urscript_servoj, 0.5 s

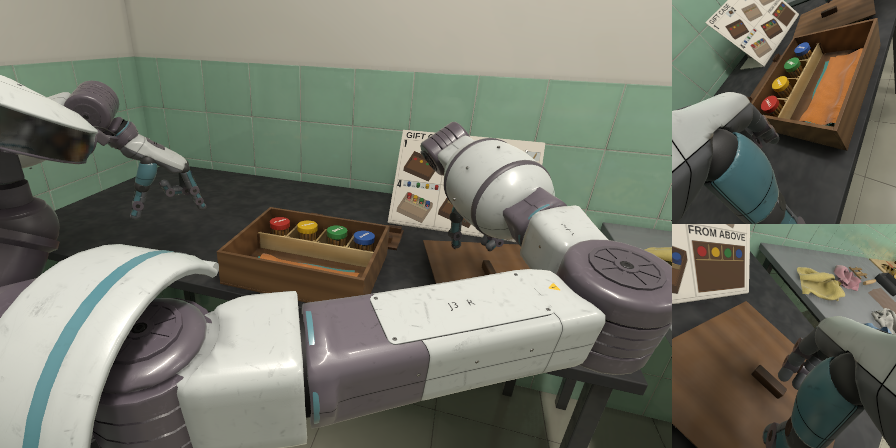R joints 134 69 -87 97 58 -99 90, 778 -552 895, -2 4 -100, 41 -91 -4, 56, tips 22 20 153, 30 96 155, 6 96 154. L joints 128 59 -69 127 89 -74 24, 622 126 958, -2 2 -100, -69 72 3, 84, tips 21 14 152, 21 -127 154, 9 -54 93. Torso joints 233. Base. Camera -124 -430 1334, 88 20 -43, 23 -97 3
servoj([2.3426, 1.1976, -1.5256, 1.7004, 1.0138, -1.7329, 1.5645]) # right
rq_move(135) # right
set_thumb([0.022, 0.020, 0.153]) # right
set_index([0.030, 0.096, 0.155]) # right
set_middle([0.006, 0.096, 0.154]) # right
servoj([2.2353, 1.0270, -1.2020, 2.2188, 1.5487, -1.2947, 0.4188]) # left
rq_move(75) # left
set_thumb([0.021, 0.014, 0.152]) # left
set_index([0.021, -0.127, 0.154]) # left
set_middle([0.009, -0.054, 0.093]) # left
set_torso([0.233])
set_base([0.000, 0.000, 0.0000])

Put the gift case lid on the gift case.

servoj([2.3319, 1.1477, -1.5654, 1.5482, 0.9564, -1.7609, 1.6855]) # right
rq_move(134) # right
set_thumb([0.022, 0.019, 0.153]) # right
set_index([0.030, 0.097, 0.154]) # right
servoj([2.1955, 1.1237, -1.1659, 2.2169, 1.6605, -1.2342, 0.1981]) # left
set_index([0.021, -0.129, 0.153]) # left
